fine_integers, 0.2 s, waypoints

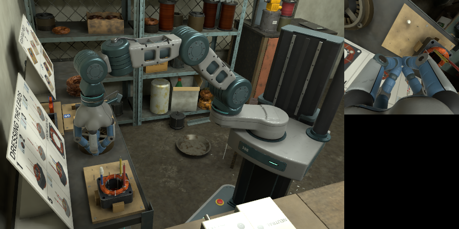R 620 -302 136, 1 0 -100, 66 75 1, 2, tips 0 -8 156, 10 0 157, 0 13 157, -11 0 156. Base. Camera 1033 282 704, -68 -51 -53, -64 77 8
62047,-30192,13570,11062,29303,43,215,0,-848,15646,992,0,15683,0,1268,15685,-1081,0,15639,0,0,0

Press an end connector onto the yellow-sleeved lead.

61371,-26317,17359,11090,29365,54,0,0,1752,13846,-2908,0,12483,0,-2732,12485,2619,0,12539,27,1,-3
